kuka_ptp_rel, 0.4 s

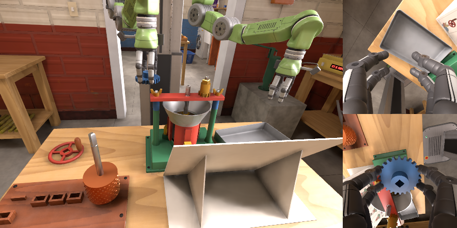R joints -16 -23 87 50 118 150 -37, 463 -85 297, 1 0 -100, -99 15 -1, 63, tips 19 -40 146, 18 39 146, -18 39 146, -18 -40 146. L joints 31 -5 68 41 133 130 -128, 472 432 221, 0 0 -100, 65 -76 0, 43, tips 18 30 147, 18 -29 146, -18 -29 146, -18 29 147. Torso joints 796. Base. Camera 1051 -90 490, -85 14 -50, 13 99 5

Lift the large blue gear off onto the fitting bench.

R: PTP_REL {A1 7.03, A2 -11.05, A3 -8.90, A4 16.02, A5 6.41, A6 -8.08, A7 6.11}
R: GRIP(48.4)
L: PTP_REL {A1 -0.02, A2 0.12, A3 -0.10, A4 -0.07, A5 0.02, A6 -0.04, A7 0.04}
L: GRIP(42.2)
